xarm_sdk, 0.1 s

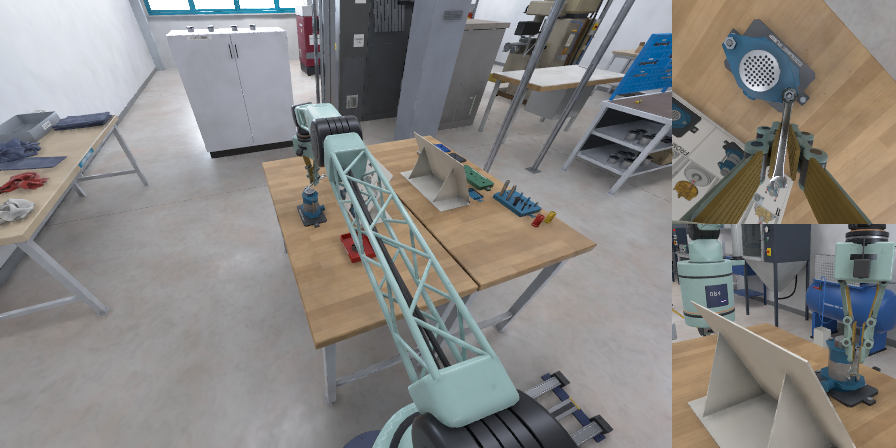R 1162 -95 150, 8 -10 -99, 83 55 1, 12. Camera 60 182 858, 70 -25 -67, -34 -94 0
arm.set_servo_cartesian([1161.8, -94.6, 150.5, 179.2, 7.3, 123.4])
arm.set_gripper_position(59)

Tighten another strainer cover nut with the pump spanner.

arm.set_servo_cartesian([1152.6, -99.5, 151.5, 180.2, 7.5, 118.0])
arm.set_gripper_position(0)
